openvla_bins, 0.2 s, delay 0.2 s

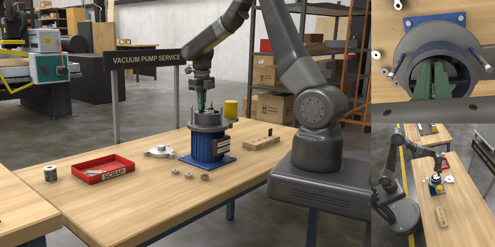R 66 -70 1402, 0 97 25, 72 -17 67, 4. Base. Camera 514, 0 -97 -25

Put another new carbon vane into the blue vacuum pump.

128 128 128 127 128 128 46 128 128 128
